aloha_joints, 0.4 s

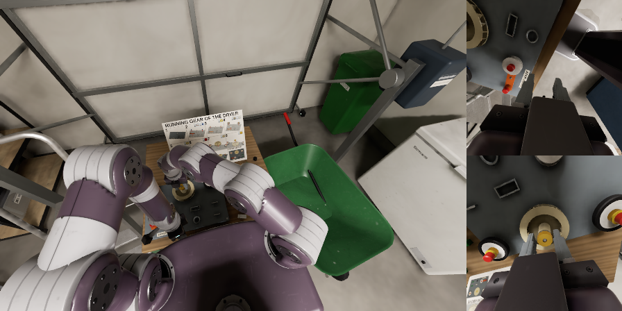R joints -40 65 25 49 0 42 -131, 451 137 81, 0 -1 -100, 16 99 -1, 37. L joints -14 -2 71 115 0 -5 -62, 226 149 136, 0 0 -100, -97 -25 0, 40. Torso joints 887. Base. Camera 13 -17 893, 56 -15 -82, -25 -97 0
[-0.245, -0.029, 1.238, 2.014, 0.001, -0.086, -1.074, 0.43, -0.697, 1.130, 0.428, 0.861, -0.009, 0.725, -2.279, 0.39, 0.887, 0.000, 0.000, 0.000]

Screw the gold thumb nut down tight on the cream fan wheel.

[-0.246, -0.029, 1.238, 2.014, 0.002, -0.085, -1.074, 0.43, -0.696, 1.123, 0.431, 0.871, -0.003, 0.711, -2.778, 0.00, 0.887, 0.000, 0.000, 0.000]
